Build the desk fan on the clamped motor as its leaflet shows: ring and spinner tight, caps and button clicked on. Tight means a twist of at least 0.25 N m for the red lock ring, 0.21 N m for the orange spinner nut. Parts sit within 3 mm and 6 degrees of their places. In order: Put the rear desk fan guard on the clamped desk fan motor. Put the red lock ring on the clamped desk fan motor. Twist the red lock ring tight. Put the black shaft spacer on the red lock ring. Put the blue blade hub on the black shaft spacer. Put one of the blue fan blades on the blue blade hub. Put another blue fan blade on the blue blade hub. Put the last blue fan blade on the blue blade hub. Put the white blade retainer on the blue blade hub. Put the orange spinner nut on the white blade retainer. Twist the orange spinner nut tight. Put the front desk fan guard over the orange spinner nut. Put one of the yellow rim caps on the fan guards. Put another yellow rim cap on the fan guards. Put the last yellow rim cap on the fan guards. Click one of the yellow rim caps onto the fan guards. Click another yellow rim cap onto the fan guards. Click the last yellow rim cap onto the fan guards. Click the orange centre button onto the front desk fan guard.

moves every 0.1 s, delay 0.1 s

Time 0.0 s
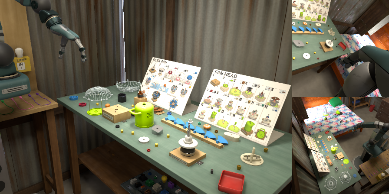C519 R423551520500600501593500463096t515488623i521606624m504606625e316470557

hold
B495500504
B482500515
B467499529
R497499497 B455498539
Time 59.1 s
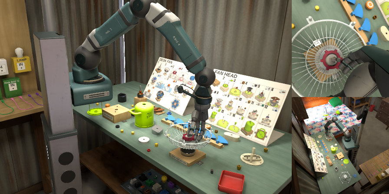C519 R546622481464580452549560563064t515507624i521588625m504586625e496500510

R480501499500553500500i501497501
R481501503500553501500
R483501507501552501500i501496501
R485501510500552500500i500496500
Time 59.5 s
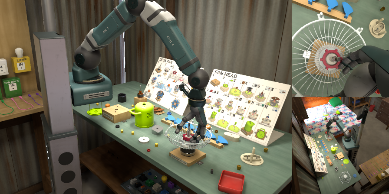C519 R537622482440580498580560502064t515507624i522587626m504586625e492497506

R486501512500551500500
R489501514501550501500
R492500515501549501500
R495500516500547500500
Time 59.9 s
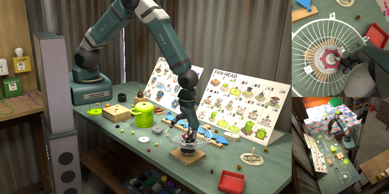C519 R532622489456580541559560446063t515507624i522585626m504586625e488492507

R498500516500546500500i500499500
R501500515500546500500
R504500515500545500500i499499500
R506500514500544500500
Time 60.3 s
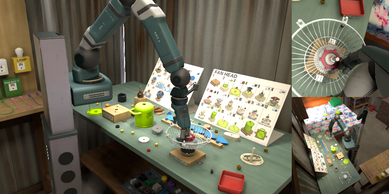C519 R533622496492580560511560421063t515507624i522586625m504586625e486489511

R508500513500544500500
R511500511500543500500
R512500509500543500500
R513500506500543500500
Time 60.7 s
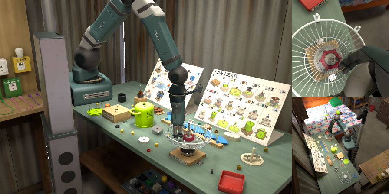C519 R539622501531580552460560431063t515507624i520586625m504586625e487489515

R515500504500544500500i501499500
R515501502500544500500
R516501500500544500500
R515500497500541500500
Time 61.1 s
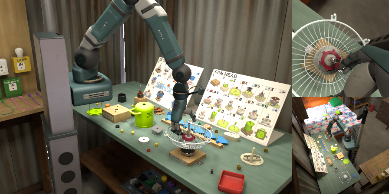C519 R546622502556580522426560471064t515507624i521586625m504586625e490490518

R513500495500536500500
R509500495500525500500
R505500497500514500500
R502500498500506499500i501498500
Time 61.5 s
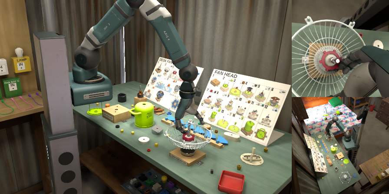C519 R550622499560580495420560507064t515507624i521586625m504586625e492492519

hold
hold
R499500500500491500500
R495500502500481500500i502499500
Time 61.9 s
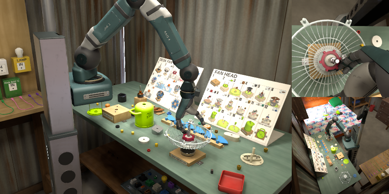C519 R550622499560580494421560509063t515507624i521586625m504586625e492492519

R489500505500469500500
R485500507500460500500
R483499505500456500500
R482499500500455500500i500501500
